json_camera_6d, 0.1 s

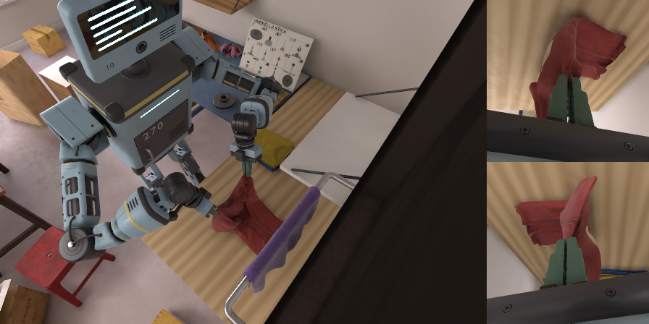R -107 174 942, 40 48 78, -71 -38 59, 1. L 15 42 1033, 6 85 53, 81 27 -53, 4. Base. Camera 1854, -4 -58 -81
{"right": {"position": [-0.107, 0.174, 0.942], "rotation": [-0.577, 0.795, -0.188, -0.713, -0.377, 0.592], "gripper": 0.001}, "left": {"position": [0.015, 0.042, 1.033], "rotation": [0.589, -0.457, 0.667, 0.806, 0.270, -0.527], "gripper": 0.004}, "base": [0.000, 0.000, 0.000]}

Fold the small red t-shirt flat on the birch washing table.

{"right": {"position": [-0.131, 0.159, 0.950], "rotation": [-0.579, 0.792, -0.192, -0.726, -0.395, 0.563], "gripper": 0.000}, "left": {"position": [-0.006, 0.025, 1.042], "rotation": [0.588, -0.470, 0.659, 0.808, 0.306, -0.503], "gripper": 0.002}, "base": [0.000, 0.000, 0.000]}
